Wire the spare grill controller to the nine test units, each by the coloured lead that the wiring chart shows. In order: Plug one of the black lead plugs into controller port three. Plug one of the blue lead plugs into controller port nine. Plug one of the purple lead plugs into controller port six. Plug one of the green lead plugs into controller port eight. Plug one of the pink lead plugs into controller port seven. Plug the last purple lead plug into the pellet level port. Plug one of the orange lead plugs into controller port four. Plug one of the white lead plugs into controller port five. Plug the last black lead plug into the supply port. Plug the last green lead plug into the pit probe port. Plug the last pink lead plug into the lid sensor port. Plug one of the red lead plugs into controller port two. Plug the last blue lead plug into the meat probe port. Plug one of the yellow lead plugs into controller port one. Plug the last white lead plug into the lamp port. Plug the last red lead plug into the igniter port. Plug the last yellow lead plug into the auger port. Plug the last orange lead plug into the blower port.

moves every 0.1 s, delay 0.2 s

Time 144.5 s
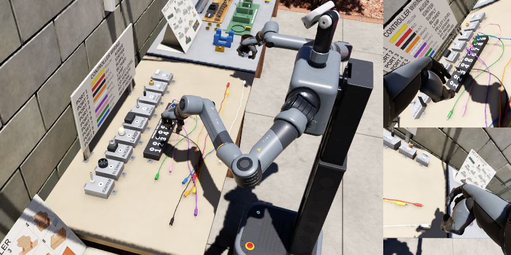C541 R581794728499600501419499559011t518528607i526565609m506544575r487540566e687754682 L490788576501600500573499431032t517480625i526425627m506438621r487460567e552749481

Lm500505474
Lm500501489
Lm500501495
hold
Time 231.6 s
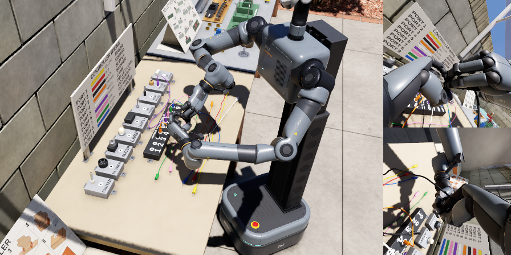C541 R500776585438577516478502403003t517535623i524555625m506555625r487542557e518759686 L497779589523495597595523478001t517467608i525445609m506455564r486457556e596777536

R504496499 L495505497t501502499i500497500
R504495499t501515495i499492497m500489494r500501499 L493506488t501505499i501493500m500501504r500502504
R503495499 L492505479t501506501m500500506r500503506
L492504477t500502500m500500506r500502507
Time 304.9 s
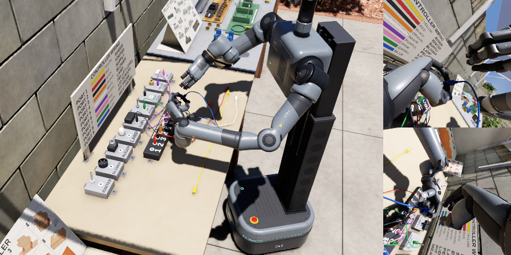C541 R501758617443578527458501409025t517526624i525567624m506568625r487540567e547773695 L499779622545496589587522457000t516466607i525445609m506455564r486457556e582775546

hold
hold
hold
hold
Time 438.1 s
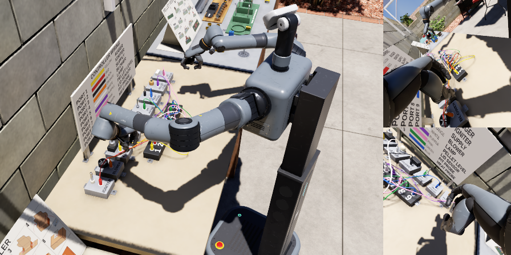C541 R508788690501600501401501512009t517528607i526564609m506544575r487541566e622747694 L447787549507599511457513411026t517475624i525432624m506433625r487460566e500710482

R514499503t500491500i501509500 L516498495t500508500i501492500m500491500
R524497505t500486503i501513501 L529496491t500514500i501487500m500486500
R532495507t500484508i501516508 L541495488t500514500i501486500m500486500
R538494508e536466494 L548495486m500491500
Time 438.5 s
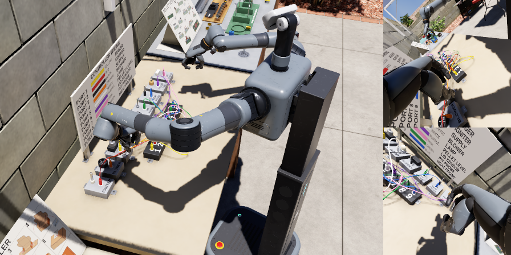C541 R511788690501600501401501512014t517525607i526568609m506544575r487541566e625745693 L450787548507599511457513411032t517478624i526429624m506429625r487460566e502709480

R538495508e537458491 L548495486
R532496507 L541496488
R525497506e520457490 L532497490e527487492
R522497506e515460489 L528498491
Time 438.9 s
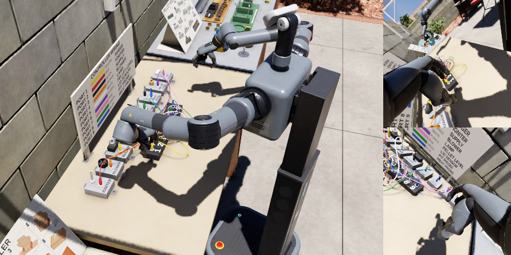C541 R526786694501600501401501513038t517509615i527584617m506544575r487541566e640732691 L469785543507599511457513411059t517491624i527415624m506415625r487460566e515699474

R522497505e518478487 L528497491
R524497504e521505487 L530496491
R525497505e524524487 L531496491
R522497506e521523487 L527497493e523489499
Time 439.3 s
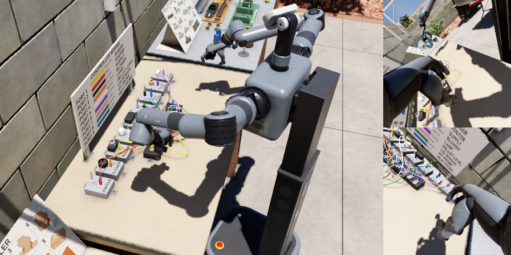C541 R535784697501600501401500512038t517509615i527584617m506544575r487541566e648717686 L481784539507599511457513411060t517491624i527415624m506415625r487460566e527693471

R517499505e516515489 L520499495
R510499503 L510499497
hold
hold
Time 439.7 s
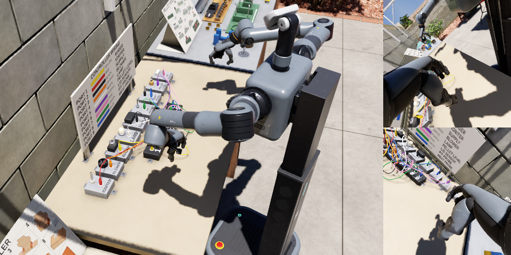C541 R546784698500600500401500512038t517509615i527584617m506544575r487541566e658726681 L494782536507599511457513411060t517491624i527415624m506415625r487460566e537689470

hold
hold
hold
hold
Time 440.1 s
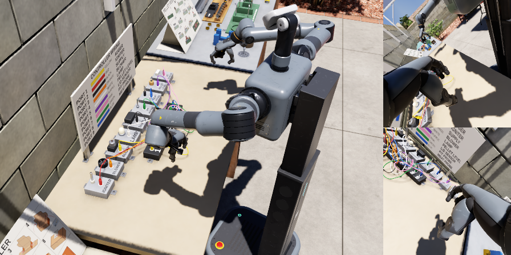C541 R546783699501600500401501512038t517509615i527584617m506544575r487541566e658727680 L495782535507599511457513411060t517491624i527415624m506415625r487460566e538688471

hold
hold
hold
hold
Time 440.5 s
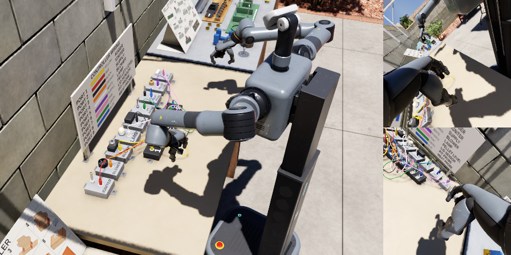C541 R546783699501600500401501512038t517509615i527584617m506544575r487541566e658727680 L495782535507599511457513411060t517491624i527415624m506415625r487460566e538688471

hold
hold
hold
hold
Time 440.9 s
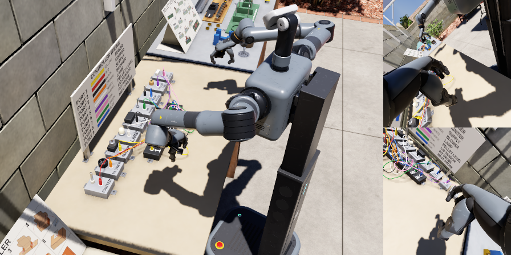C541 R546783699501600500401501512038t517509615i527584617m506544575r487541566e658727680 L495782535507599511457513411060t517491624i527415624m506415625r487460566e538688471

hold
hold
hold
hold
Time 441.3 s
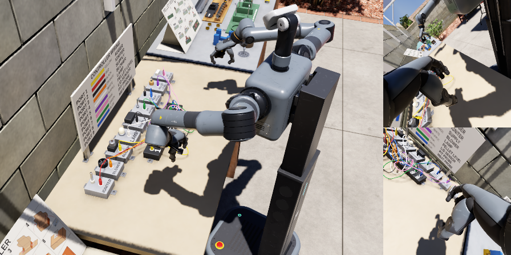C541 R546783699501600500401501512038t517509615i527584617m506544575r487541566e658727680 L495782535507599511457513411060t517491624i527415624m506415625r487460566e538688471

done
